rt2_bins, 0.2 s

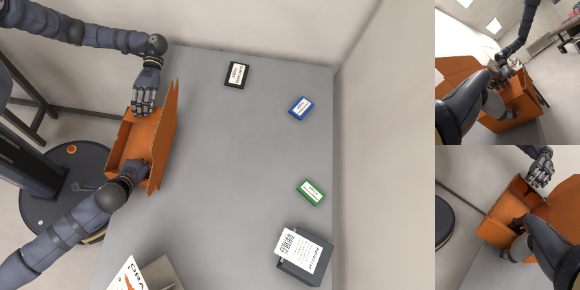R 471 -47 817, 0 4 -100, -1 100 4, 40, tips 15 19 125, 21 74 125, 4 75 125, -13 75 122, -28 77 109. L 443 167 883, 2 -66 -75, -2 75 -66, 63, tips 15 -8 124, 21 -85 125, 4 -85 125, -13 -85 121, -28 -88 110. Base. Camera 762 -294 1732, -5 41 -91, 98 18 2

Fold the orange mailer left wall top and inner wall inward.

0 128 128 128 128 128 128 188 128 128 128 128 128 128 128 128 128 128 128 128 128 128 128 128 126 127 141 129 128 91 128 128 128 128 128 128 128 128 128 128 127 128 128 128 128 128 128 128
